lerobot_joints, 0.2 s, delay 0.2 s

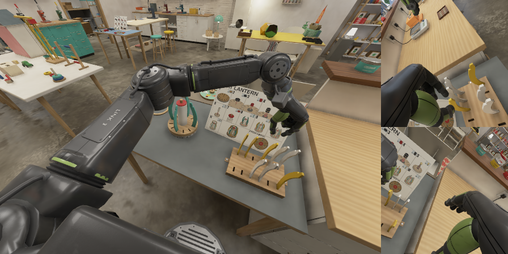R joints -5 102 45 129 93 -93 58, 354 -337 1197, 0 -1 -100, 97 -25 0, 96, tips 15 -12 123, 21 106 124, 4 106 125, -13 107 122, -28 104 102. L joints 98 0 -85 70 108 -62 -21, 461 -172 1091, 1 -2 -100, 0 100 -2, 7, tips 15 -31 124, 15 -63 125, 6 -43 75, -10 -41 66, -21 -39 60. Torso joints 439. Base. Head 17 46. Camera 105 28 1409, 66 20 -72, 30 -96 0
{"right_j1.pos": -4.9, "right_j2.pos": 101.8, "right_j3.pos": 45.2, "right_j4.pos": 128.9, "right_j5.pos": 92.6, "right_j6.pos": -93.4, "right_j7.pos": 58.4, "right_grip.pos": 100, "right_thumb_x.pos": 15.0, "right_thumb_y.pos": -12.0, "right_thumb_z.pos": 123.1, "right_index_x.pos": 21.1, "right_index_y.pos": 105.7, "right_index_z.pos": 124.2, "right_middle_x.pos": 4.0, "right_middle_y.pos": 106.3, "right_middle_z.pos": 125.3, "right_ring_x.pos": -12.5, "right_ring_y.pos": 106.7, "right_ring_z.pos": 121.6, "right_little_x.pos": -28.1, "right_little_y.pos": 104.4, "right_little_z.pos": 102.2, "left_j1.pos": 98.4, "left_j2.pos": 0.1, "left_j3.pos": -84.6, "left_j4.pos": 70.4, "left_j5.pos": 108.1, "left_j6.pos": -62.0, "left_j7.pos": -21.4, "left_grip.pos": 7, "left_thumb_x.pos": 15.0, "left_thumb_y.pos": -30.9, "left_thumb_z.pos": 124.1, "left_index_x.pos": 15.5, "left_index_y.pos": -62.8, "left_index_z.pos": 125.5, "left_middle_x.pos": 5.8, "left_middle_y.pos": -43.4, "left_middle_z.pos": 74.5, "left_ring_x.pos": -10.0, "left_ring_y.pos": -40.5, "left_ring_z.pos": 66.3, "left_little_x.pos": -21.3, "left_little_y.pos": -39.4, "left_little_z.pos": 59.7, "t1.pos": 438.8, "forward.pos": 0.0, "left.pos": 0.0, "turn_left.pos": 0.0, "pan.pos": 17.2, "tilt.pos": 45.8}

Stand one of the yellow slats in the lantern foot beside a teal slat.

{"right_j1.pos": -5.5, "right_j2.pos": 103.3, "right_j3.pos": 45.3, "right_j4.pos": 128.9, "right_j5.pos": 93.0, "right_j6.pos": -92.5, "right_j7.pos": 59.3, "right_grip.pos": 100, "right_thumb_x.pos": 14.9, "right_thumb_y.pos": -12.0, "right_thumb_z.pos": 123.1, "right_index_x.pos": 21.1, "right_index_y.pos": 105.6, "right_index_z.pos": 124.3, "right_middle_x.pos": 3.9, "right_middle_y.pos": 106.3, "right_middle_z.pos": 125.3, "right_ring_x.pos": -12.6, "right_ring_y.pos": 106.7, "right_ring_z.pos": 121.6, "right_little_x.pos": -28.2, "right_little_y.pos": 104.3, "right_little_z.pos": 102.2, "left_j1.pos": 98.2, "left_j2.pos": 0.8, "left_j3.pos": -84.5, "left_j4.pos": 70.8, "left_j5.pos": 108.3, "left_j6.pos": -62.0, "left_j7.pos": -21.8, "left_grip.pos": 8, "left_thumb_x.pos": 14.9, "left_thumb_y.pos": -30.3, "left_thumb_z.pos": 124.1, "left_index_x.pos": 14.9, "left_index_y.pos": -63.4, "left_index_z.pos": 125.3, "left_middle_x.pos": 5.7, "left_middle_y.pos": -43.5, "left_middle_z.pos": 74.7, "left_ring_x.pos": -10.1, "left_ring_y.pos": -40.5, "left_ring_z.pos": 66.0, "left_little_x.pos": -21.0, "left_little_y.pos": -39.5, "left_little_z.pos": 59.7, "t1.pos": 438.8, "forward.pos": -27.8, "left.pos": -33.0, "turn_left.pos": -7.8, "pan.pos": 17.1, "tilt.pos": 45.8}
